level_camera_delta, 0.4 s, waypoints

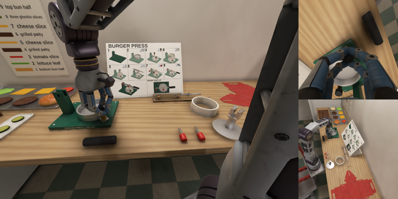R -176 227 305, 0 100 0, -46 1 -89, 0, tips 19 -4 145, 18 6 146, -18 4 145, -18 -6 146. Base. Head -21 31. Camera 291, 0 51 86, 100 0 0

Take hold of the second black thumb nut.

R500499500500606501501t499524485i500466476m500466476r500535475 B500500500
